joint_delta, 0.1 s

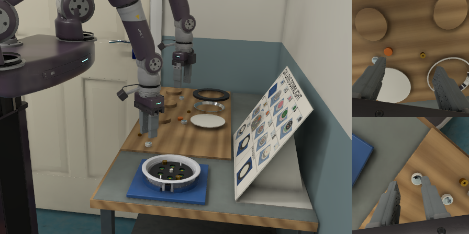R joints -47 46 36 76 0 22 -8, 340 115 67, 0 0 -100, -82 57 0, 34. L joints 42 44 13 102 2 21 -54, 355 450 141, 1 -1 -100, 18 98 -1, 72. Torso joints 807. Base. Camera 718 -951 553, -25 90 -36, 96 28 4

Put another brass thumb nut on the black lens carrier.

R446520490477505512302500 L500500500500501500499500 B500500500
